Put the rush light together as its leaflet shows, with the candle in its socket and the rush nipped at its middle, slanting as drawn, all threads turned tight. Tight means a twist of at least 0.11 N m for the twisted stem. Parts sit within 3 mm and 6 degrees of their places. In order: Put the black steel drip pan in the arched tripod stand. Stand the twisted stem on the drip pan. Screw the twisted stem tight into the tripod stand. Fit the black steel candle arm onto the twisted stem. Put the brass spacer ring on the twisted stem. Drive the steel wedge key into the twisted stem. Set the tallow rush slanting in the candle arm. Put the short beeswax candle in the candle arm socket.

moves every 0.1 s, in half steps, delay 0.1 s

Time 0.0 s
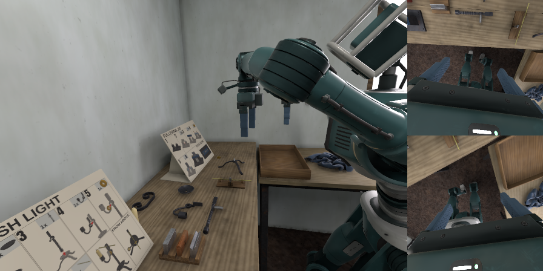C514 R590549462500600500541500591110e642508515 L535545405500600500542500591110e536502330

hold
R500494500 L500494500
R500480500e500482500 L500480500e500482500
R500464500e500464500 L500462500e500464500
R500454500e500454500 L500454500e500454500
R500456500e500456500 L500456500e500456500
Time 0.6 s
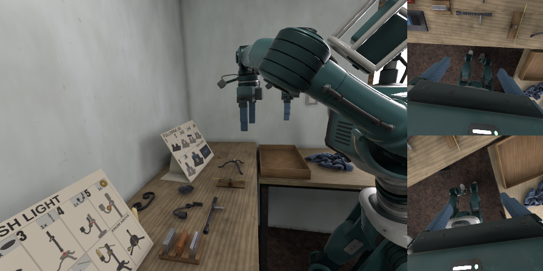C514 R590545462499600500541500591110e642504514 L535540405500600500542500591110e536498331

R500462500e500460500 L500464500e498460499
R500478500e500474500 L500478500e498474499
R500494500
hold
hold
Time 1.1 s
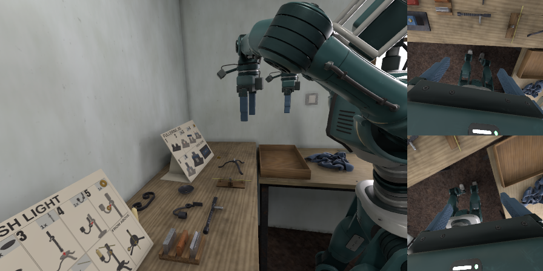C514 R590538462500600500541500591110e642496515 L535533405500600500542500591110e536490330

hold
hold
L500500500 B502500496
B507500484
B515499468
B522498453
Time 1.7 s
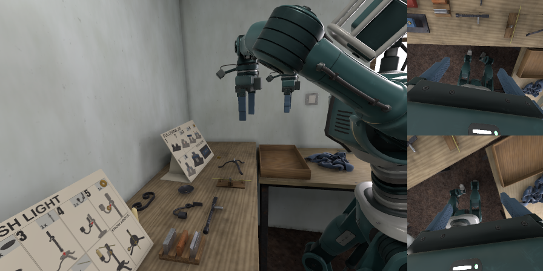C514 R591537464499600500544500590110e644496515 L534532409500600501545500589110e534490333

B528497442
B531496434
B533496430
B533496430
B531497433
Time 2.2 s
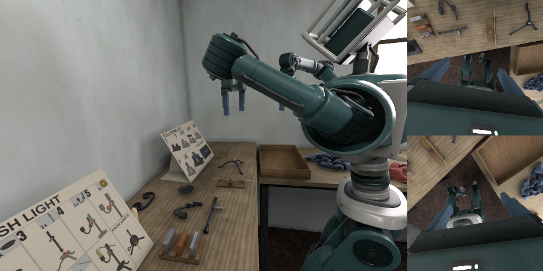C514 R597537482499600500564500577110e659496519 L529533441500600500564500577110e512490365

B527497442
B522498452
B516498466
B508499481
hold
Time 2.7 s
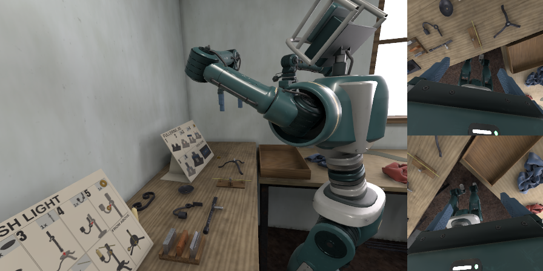C514 R604537495500600500577500564110e673496519 L530533467500600500577500564110e499490398

hold
hold
hold
hold
L491510499501496503494
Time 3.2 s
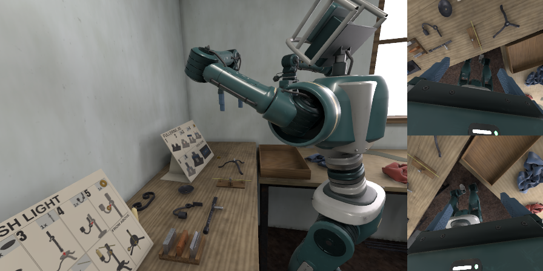C514 R605537494500600500577500564110e674496519 L530533467500600500577500564110e499490399

L478524497502492504500
L460546494503486507500
L443566495505480511500
L432578492506474512500
L426582491508472513500e480530469
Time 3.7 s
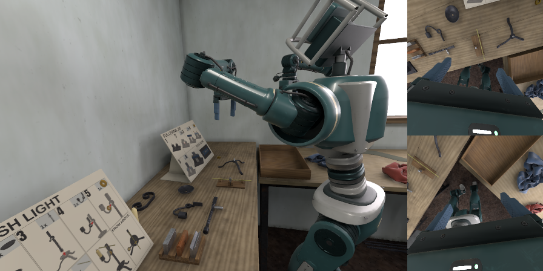C514 R605537494500600500577500564110e674496519 L520544466493600503568502573104e495494396

L424586491507472515500e482528473
L424586491508472517500
L424586491509472516500
L424586491507472515500
L423584488507470515500
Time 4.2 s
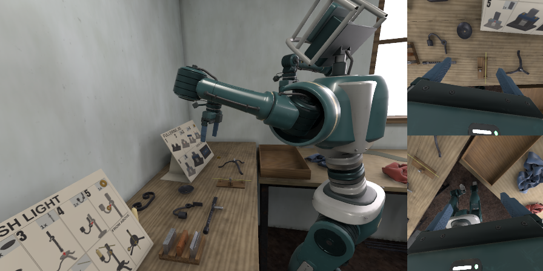C514 R605537494500600500577500564110e674496519 L500567464479598507546504588104e490503389

L423584488507470515500
L423584488509472516500
L425584490509472516500e493530503
L426584491507472515500
L432582492505476513500
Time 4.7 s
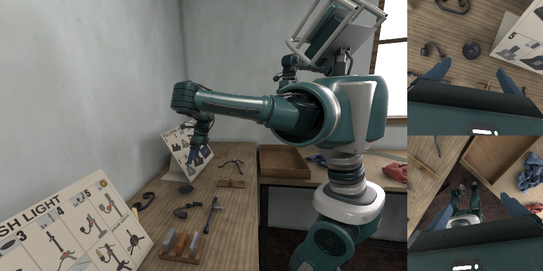C514 R604537494500600500577500564110e674496519 L479590461465593505520502598104e487513388

L448580494505482511500
L466572496504488508500
L484558499
L494544498501498503500
L500526500
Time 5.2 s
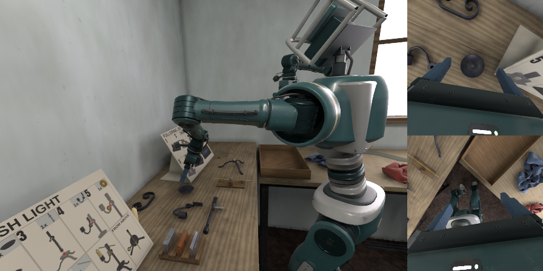C514 R604537494500600500577500564110e674496519 L469609460458591503508500600104e486523392

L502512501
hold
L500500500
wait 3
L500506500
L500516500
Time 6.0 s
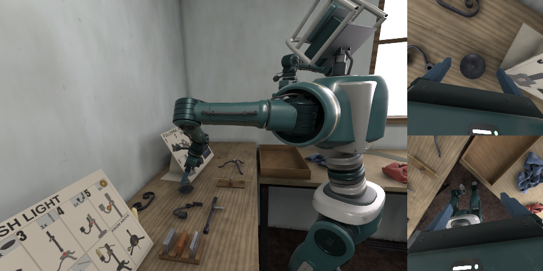C514 R605537494500600500577500564110e674496519 L469612460458590503508500600104e486525393

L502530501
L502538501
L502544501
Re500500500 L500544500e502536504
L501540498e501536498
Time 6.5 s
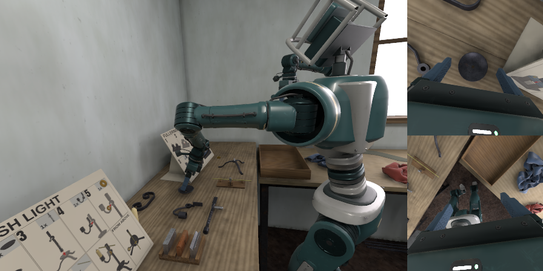C514 R605537494500600500577500564110e674496519 L469620460458591503508500600104e487529395

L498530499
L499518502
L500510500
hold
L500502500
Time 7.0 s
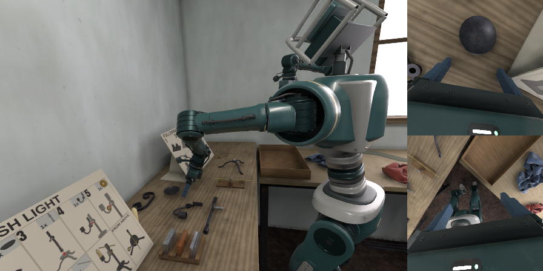C514 R605537494500600500577500564110e674495519 L469627460458591503508500600104e487535396

hold
hold
L500490500
L500480500
L498464499
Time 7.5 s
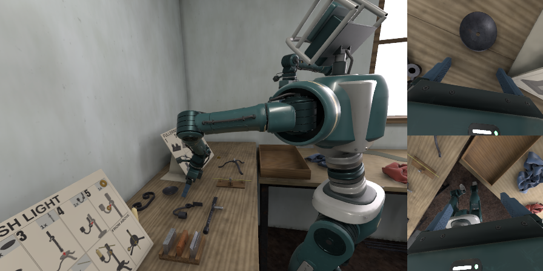C514 R604537494500600500577500564110e674495519 L469626460458591503508500600104e487534396

L493452500
L477452501
L460462502
L442474499
L433484498
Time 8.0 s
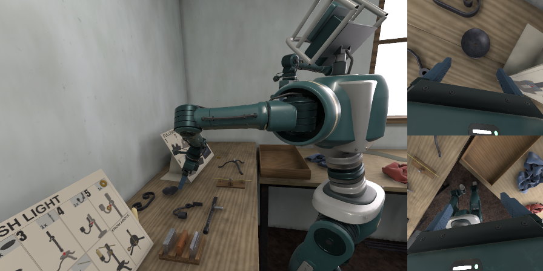C514 R605537494500600500577500564110e674495519 L465616460458590503508500600104e486529392

L439490497
L452494499
L471496500
L487498501
L496500499
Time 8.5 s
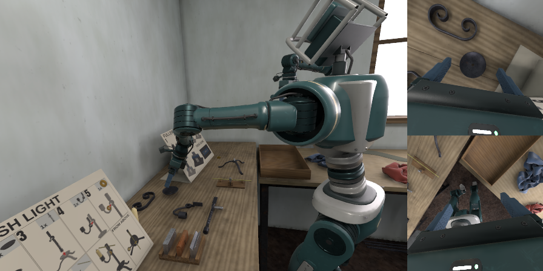C514 R604537494500600500577500564110e674495519 L451613460458591503508500600104e486529392

hold
hold
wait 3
L500506500
L500514500
L500526500
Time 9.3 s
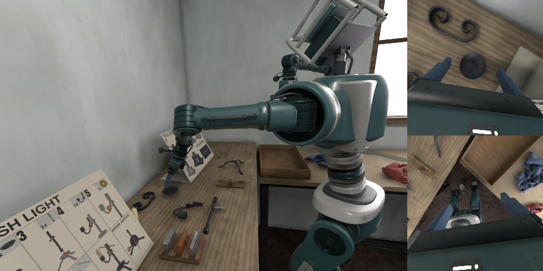C514 R605537494500600500577500564110e674495519 L450613460457590503508500600104e486530392

L500534500
L501540498
L501542498
L500536500
L500528500
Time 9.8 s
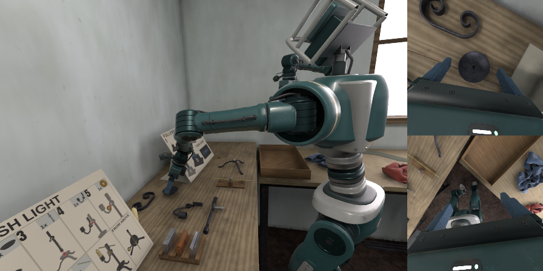C514 R605537494500600500577500564110e674495519 L450622460458590503508500600104e487534394

L500516500
L500508500
L500504500
L500502500
hold
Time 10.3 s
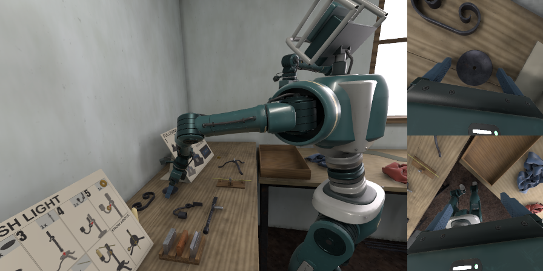C514 R605537494500600500577500564110e674495519 L450627460458591503508500600104e487537396

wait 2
L500500500500500500460
L500500500500500500460
L500500500500500500460
L500500500500500500460
L500500500500500500460
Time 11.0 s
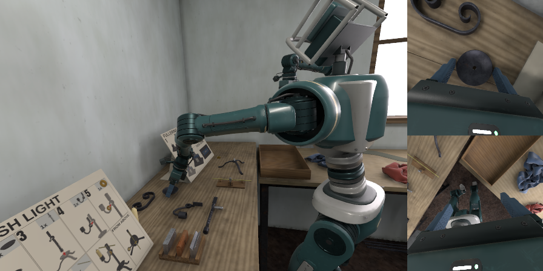C514 R605537494500600500577500564110e674495519 L450627460458590503508500600081e487537396

L500500500500500500460
L500500500500500500490
L500500500500500500490
L500500500500500500490
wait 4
L500492500
L500484500
L500466500
L502446501e495464489
